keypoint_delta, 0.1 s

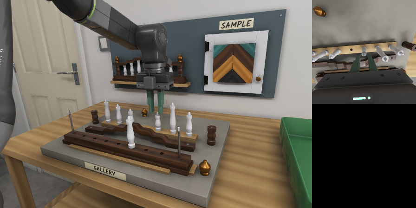R -10 202 595, -1 100 -1, 90 0 -45, 22. Camera 327, -1 30 96, 100 5 0

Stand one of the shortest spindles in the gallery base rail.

R503511506502501500502501500
